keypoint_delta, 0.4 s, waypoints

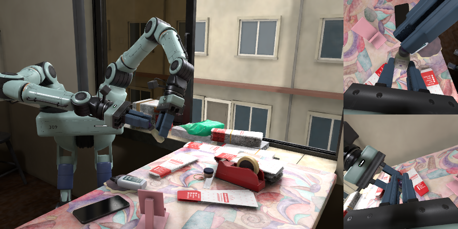R -76 255 931, 95 18 -25, -30 31 -90, 13. L -29 296 943, -29 87 -40, -44 26 86, 30. Camera 485, 0 24 97, 100 -2 0

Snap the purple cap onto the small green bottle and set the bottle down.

R503503501495506488503499511 L495494500499496493494499503
